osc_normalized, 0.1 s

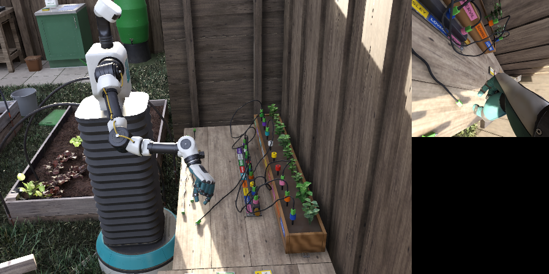R 402 -697 97, -28 -45 -85, 85 -53 1, 10, tips 15 29 124, 16 65 125, 7 44 74, -10 40 66, -22 39 60. Base. Camera 424 -2007 1066, 1 88 -47, 100 -4 -6

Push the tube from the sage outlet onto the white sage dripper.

[-0.016, -0.026, -0.058, 0.000, 0.000, 0.000, 0.78, 0.000, 0.000, 0.000, 0.000, 0.000, 0.000, 0.000, 0.000, 0.000, 0.000, 0.000, 0.000, 0.000, 0.000, 0.000, 0.000, 0.000, 0.000]
